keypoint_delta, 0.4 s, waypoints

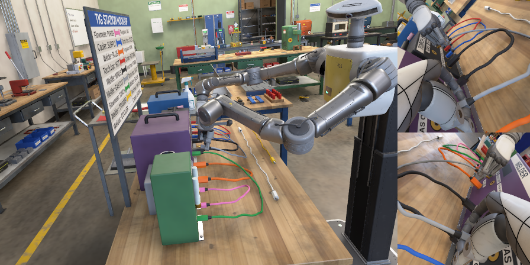R -27 530 1436, -17 99 -1, -4 -1 -100, 4, tips 17 36 122, 19 64 122, 7 48 68, -11 47 60. L -16 527 1165, -17 99 -1, 10 1 -100, 4, tips 18 -37 122, 19 -65 122, 7 -49 68, -11 -47 60. Base. Camera 650, -3 36 93, 100 9 0

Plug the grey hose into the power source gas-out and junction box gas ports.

R483501499499501494499501503t503520492i504483492m500500500r500500500 L482502500504501504505501495t505482492i503514494m500501501r500500500 B500500500
